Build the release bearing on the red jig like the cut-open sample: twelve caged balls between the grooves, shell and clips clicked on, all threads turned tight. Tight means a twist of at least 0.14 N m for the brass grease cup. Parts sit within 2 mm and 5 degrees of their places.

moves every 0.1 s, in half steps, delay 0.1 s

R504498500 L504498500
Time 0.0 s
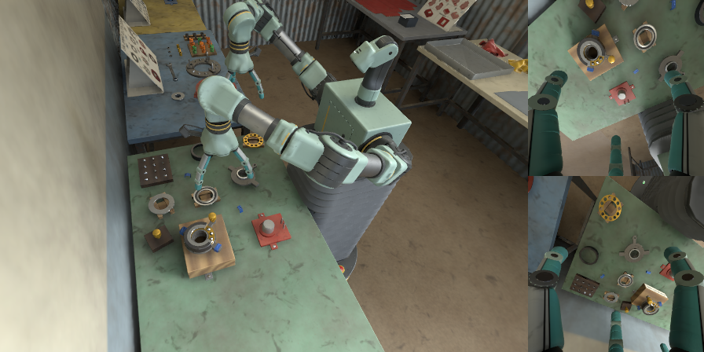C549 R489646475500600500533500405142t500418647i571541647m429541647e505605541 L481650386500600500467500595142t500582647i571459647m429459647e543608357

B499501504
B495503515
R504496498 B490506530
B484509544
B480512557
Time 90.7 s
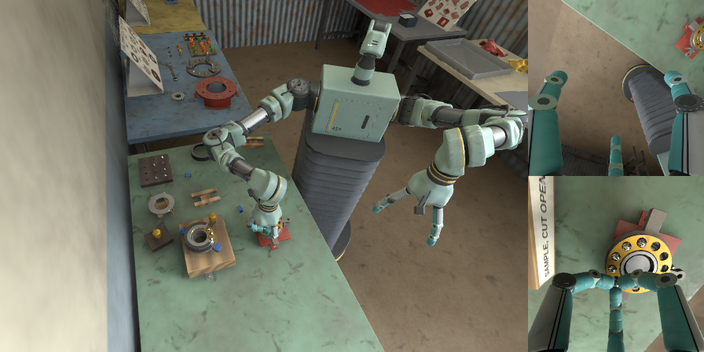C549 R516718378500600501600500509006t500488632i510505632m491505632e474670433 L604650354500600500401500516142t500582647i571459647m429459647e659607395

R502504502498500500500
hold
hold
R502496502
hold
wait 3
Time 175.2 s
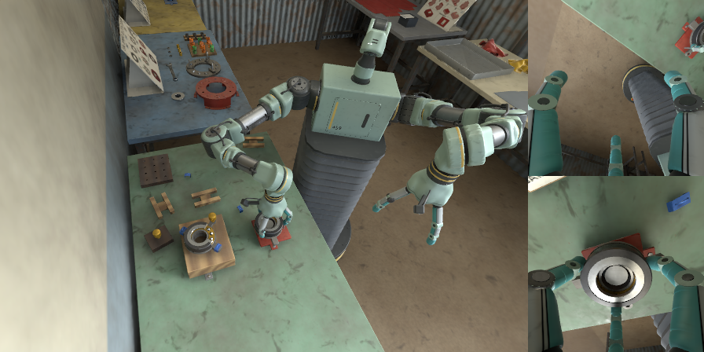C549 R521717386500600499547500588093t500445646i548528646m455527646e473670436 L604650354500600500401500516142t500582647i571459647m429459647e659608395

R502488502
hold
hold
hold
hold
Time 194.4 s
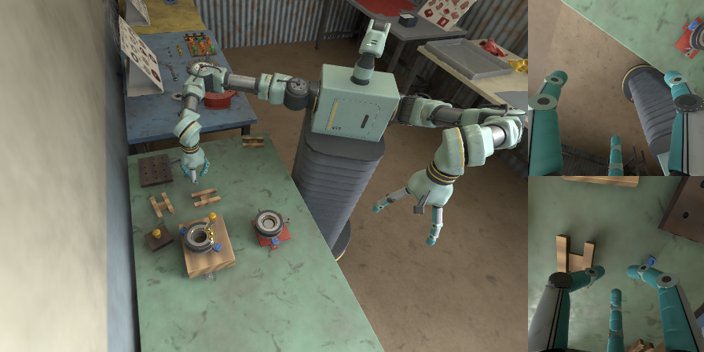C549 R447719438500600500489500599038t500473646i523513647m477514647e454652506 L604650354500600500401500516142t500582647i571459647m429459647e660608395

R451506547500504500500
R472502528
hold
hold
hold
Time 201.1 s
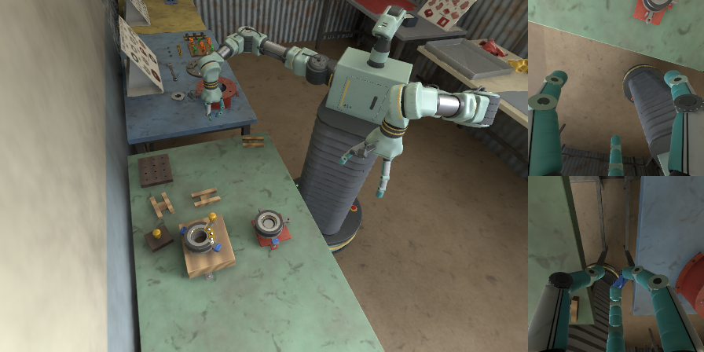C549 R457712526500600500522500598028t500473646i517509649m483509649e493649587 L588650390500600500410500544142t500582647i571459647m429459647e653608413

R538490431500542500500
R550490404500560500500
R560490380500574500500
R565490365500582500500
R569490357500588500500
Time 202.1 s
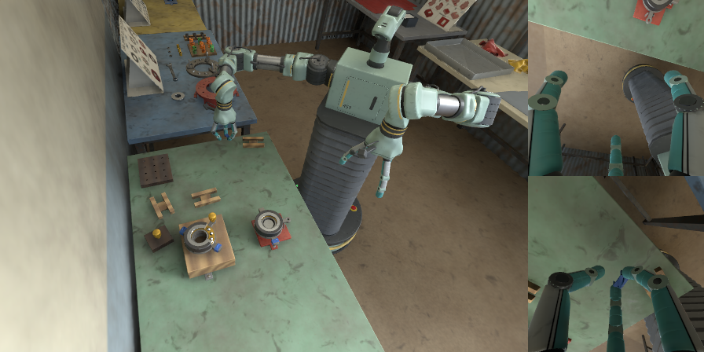C549 R476710486500600500588500547028t500473646i517509649m483509649e481659556 L588650390500600500410500544142t500582647i571459647m429459647e653607413

R572488353500592500500
R573488355500592500500
R573488355500592500500e519514340
R575488355500590500500e529500340
R575486355498590502500e538490345
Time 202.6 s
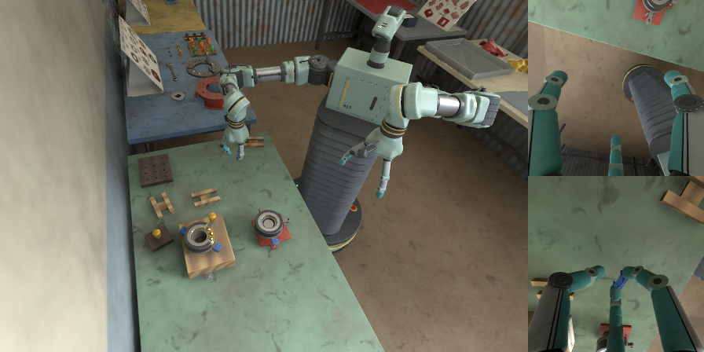C549 R489708457501600500599499488028t500473646i517509649m483509649e481664526 L588650390500600500410500544142t500582647i571459647m429459647e653607413

R573486355498590502500e548480344
R573488355498592502500e558478348
R571488355500592500500e568478353
R571490357500590500500e580478352
R569492363498586500500e585476364
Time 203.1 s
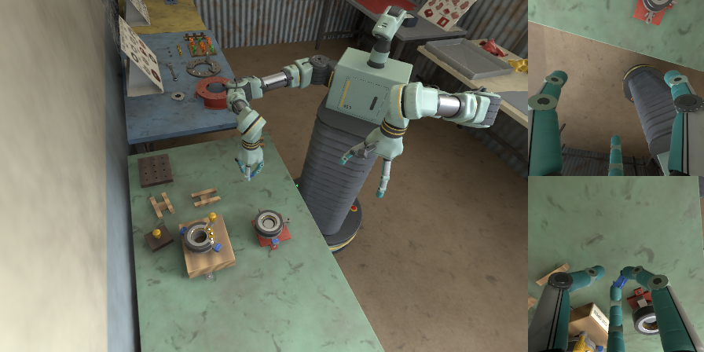C549 R503706429500600500575500434028t500473646i517509649m483509649e490661497 L588650390500600500410500544142t500582647i571459647m429459647e653607413

R560500382498574500500
R548506407498560502500
R532518440498540502500
R518526469
R507524487
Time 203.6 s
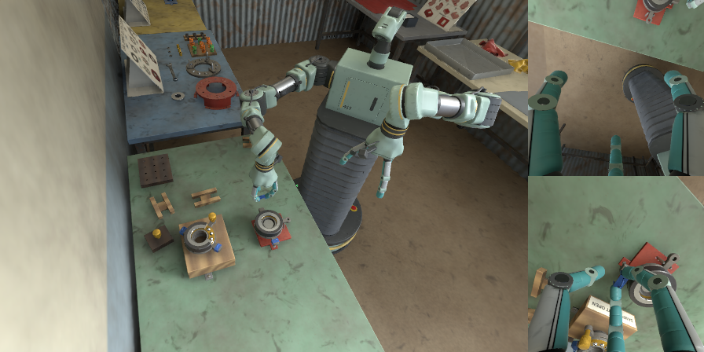C549 R513707407500600500537500407028t500473646i517509649m483509649e504658476 L588650390500600500410500544142t500582647i571459647m429459647e653607413

hold
hold
hold
hold
hold
hold
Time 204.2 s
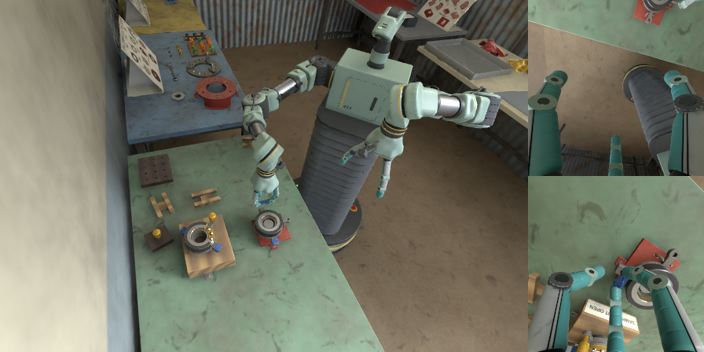C549 R514710405500600500533500406028t500473646i517509649m483509649e505661475 L588650390500600500410500544142t500582647i571459647m429459647e653607413

hold
R502498504
R502498506
hold
R500496506
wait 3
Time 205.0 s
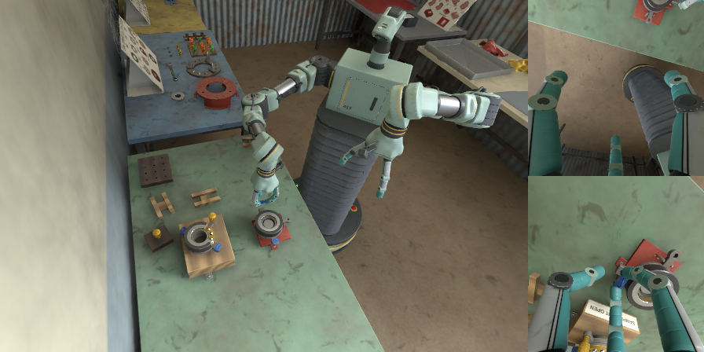C549 R514710406500600500533500406028t500473646i517509649m483509649e505661475 L588650390500600500410500544142t500582647i571459647m429459647e653608413

R502508494500502500500
R501518488
R501534488
R501544492e515518487
R502544498
R502540502
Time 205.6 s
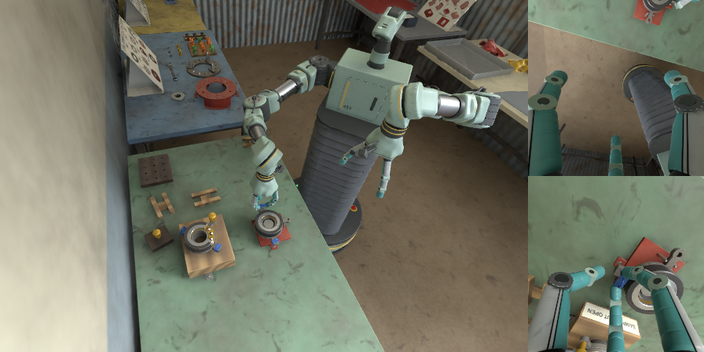C549 R514715404500600500533500405028t500473646i517509649m483509649e507663474 L588650390500600500410500544142t500582647i571459647m429459647e653607413

R502526504
hold
hold
hold
R502498502
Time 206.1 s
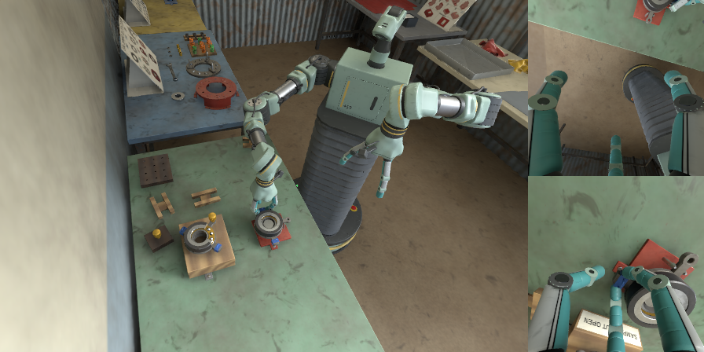C549 R514720404500600500533500405028t500473646i517509649m483509649e507665474 L588650390500600500410500544142t500582647i571459647m429459647e653607413

hold
hold
Ri488497496m512497496
Ri496500499m504500499
Rt500499500i501500500m499500500
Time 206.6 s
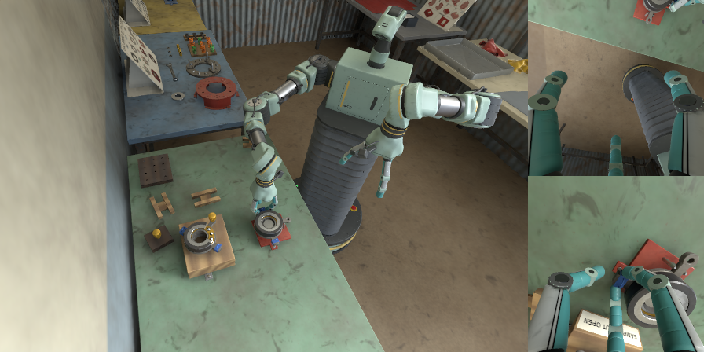C549 R514720403500600500533500405029t500473646i518509649m482509649e507665474 L588650390500600500410500544142t500582647i571459647m429459647e653607413

Rt500497500i502501500m498501500
Rt500496500i502502499m498502499
Ri503503499m497503499
Rt500501500
Rt500503500i504503499m496503499
R502496504t500505500
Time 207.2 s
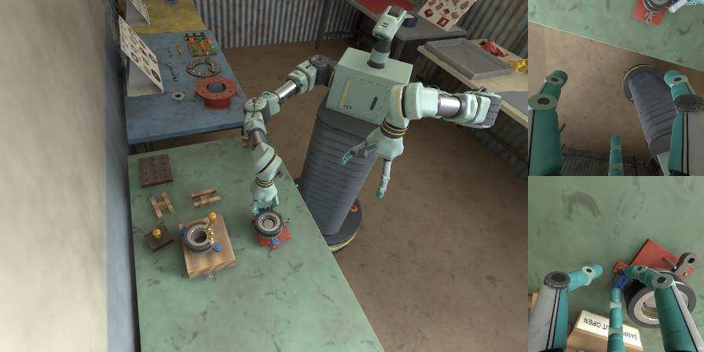C549 R514720403500600500533500405037t500469646i521512648m479512648e507665474 L588650390500600500410500544142t500582647i571459647m429459647e653607413

R502486504m498501499
R500474504i500500499m500500499
R500466502i499500499
R500464502
R502472502
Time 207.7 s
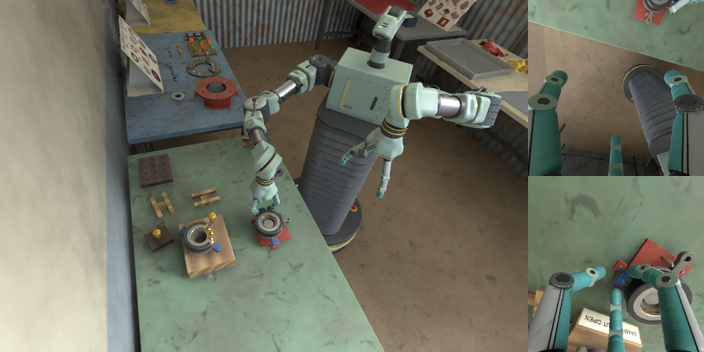C549 R514718404500600500533500405037t500474646i523513647m477513647e506664474 L588650390500600500410500544142t500582647i571459647m429459647e653607413

hold
hold
hold
hold
Rt500504500i496498500m504498500
Rm505497500
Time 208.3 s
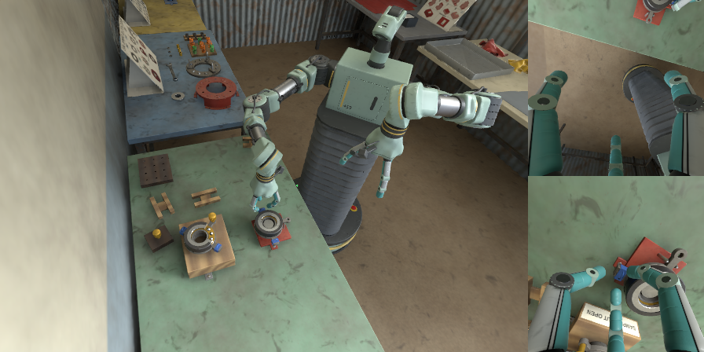C549 R514715404500600500533500405036t500474646i523513647m477513647e506662474 L588650390500600500410500544142t500582647i571459647m429459647e653607413

R502496502t500504500i496497500m505497500
Rt500504500i496497500m505497500
Rt500504500i496497500m505497500
Rt500504500i495498500m505497500
Rt500504501i495498500m505497500
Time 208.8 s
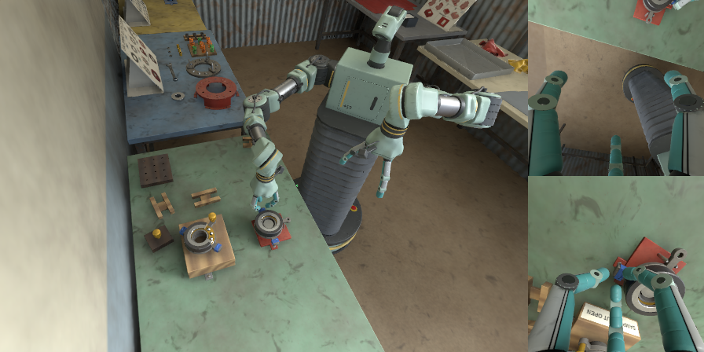C549 R514715404500600500533500405022t500481646i517510647m484509647e506662474 L588650390500600500410500544142t500582647i571459647m429459647e653607413

Rt500504501i495498500m505497500
Rt500505500i495497500m506497500
Rt500506500i495497500m506497500
Rt500506499i495497499m506497499
Rt500506500i495497500m505497499
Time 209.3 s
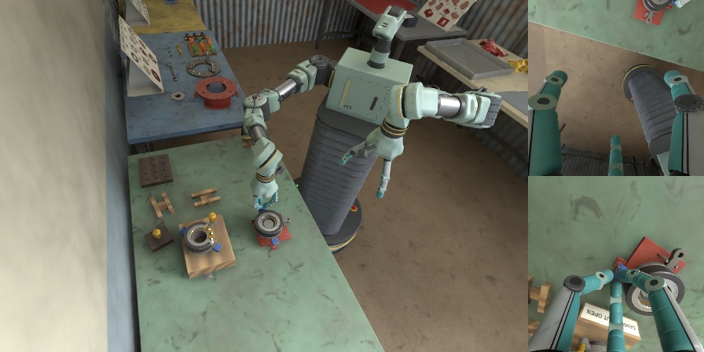C549 R514715404500600500533500405007t500488647i510506647m491505647e506662474 L588650390500600500410500544142t500582647i571459647m429459647e653607413

Rt500506500i495497500
Rt500504500i497498500m502499499
Rt500505497i494496496m507496496
Rt500505497i493496496
R502496502
R506496494
R507496487
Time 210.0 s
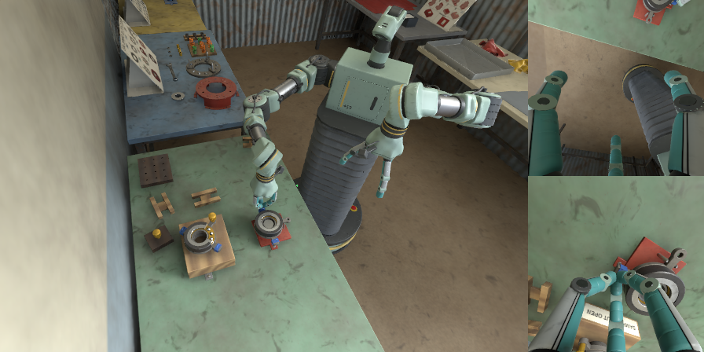C549 R514715404500600500533500405000t500493647i507504647m494504647e506662474 L588650390500600500410500544142t500582647i571459647m429459647e653607413

R507502487
R506508494
R504514500
R502516502
R502516502
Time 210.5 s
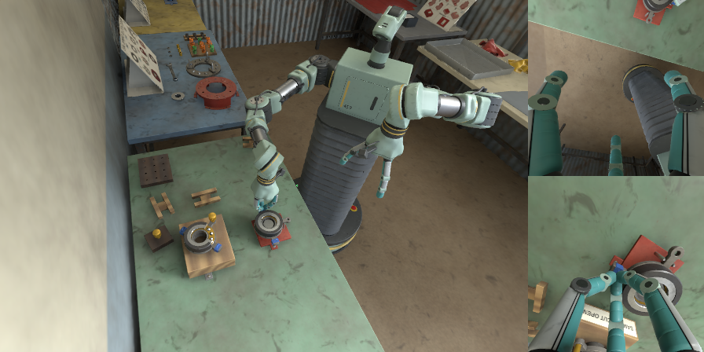C549 R515716402500600500533500405000t500493647i507504647m494504647e508662472 L588650390500600500410500544142t500582647i571459647m429459647e653607413

R502518502m508495497
R502524504
R500526504t500506497i491496495m511495495
R500526504m511495494
R500522504
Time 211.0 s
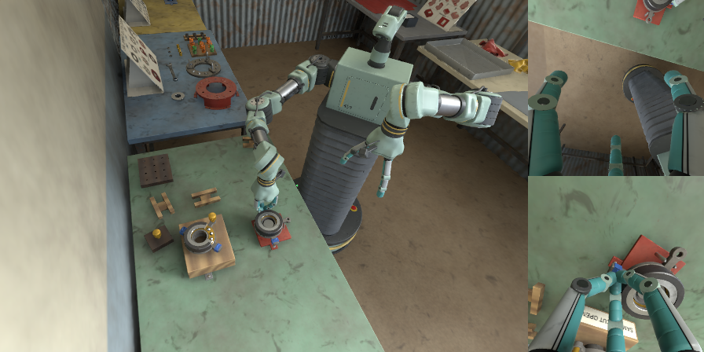C549 R515717401500600499533499406000t500494646i507502647m494502648e509663472 L589650390500600500410500544142t500582647i571459647m429459647e653607413

R500512506
R500502506
R500492504
R500484504
R500484506
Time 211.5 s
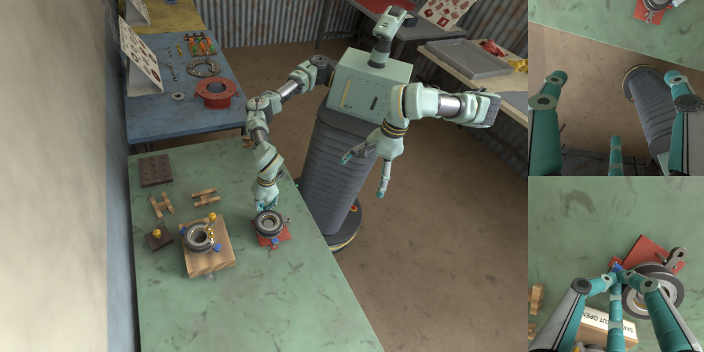C549 R515717401500600499533499406000t500495646i507503647m494503648e509663472 L588650390500600500410500544142t500582647i571459647m429459647e653607413

hold
Ri490495495
Rt500507497i489494494m512493493
Rt500508496i488493493m513492492
Rt500509495i487493492m514492491
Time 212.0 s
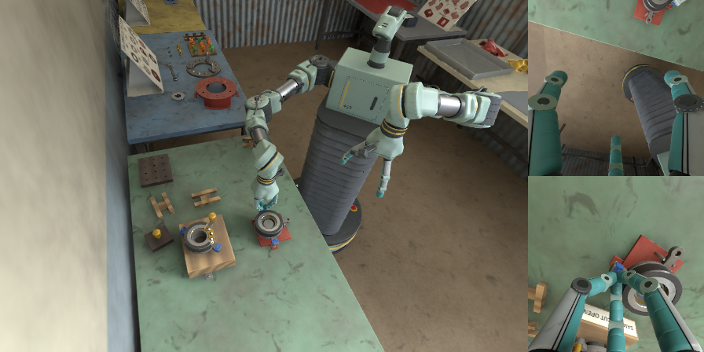C549 R514715402500600500533500405000t500494647i507504647m494504648e508662472 L588650390500600500410500544142t500582647i571459647m429459647e653607413

R502494502t500510495i486492491m515491490
R502480502t500511494i485491490m516490489
R502462502t500505498i492496496m509495495
R502450504t500503498i494497497m506496496
R502450504t500503498
R502462504t500503498m507496496
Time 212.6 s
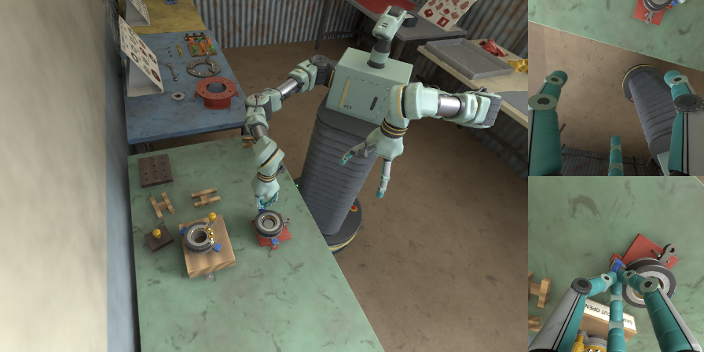C549 R515710401500600500533500405000t500494647i507504648m494504648e508659472 L588650390500600500410500544142t500582647i571459647m429459647e653607413

Ri494497496m507497496
hold
Rt500503498i494498497
hold
Rm506497496
B500500501
B505498507
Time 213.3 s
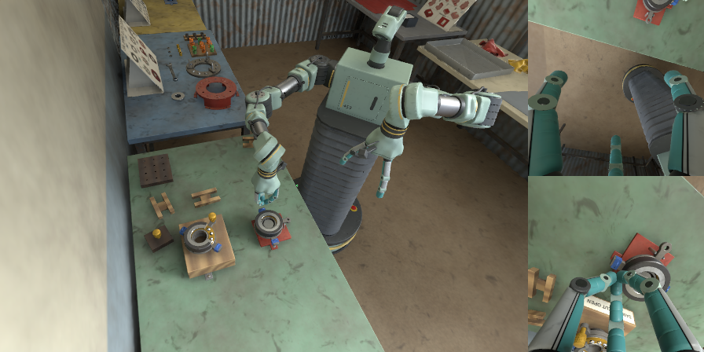C549 R515707402500600500533500405000t500493646i507504647m494504648e508656472 L588650390500600500410500544142t500582647i571459647m429459647e653607413

B513495520
B523491536
B531489550
B539487561
B545485569
